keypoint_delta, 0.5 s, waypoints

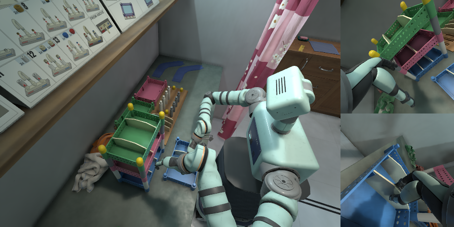R 126 886 441, -25 97 5, -45 -7 -89, 6, tips 12 28 105, 20 45 106, 5 48 105. L 20 631 250, 0 100 1, 97 0 -26, 81, tips 13 10 103, 20 -89 104, 6 -90 105. Base. Camera 935, 2 76 65, 100 -3 0

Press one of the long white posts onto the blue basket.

R500486500505502512494500490t501495499i500510499m500507500 Lt500500500i500500500m500500500
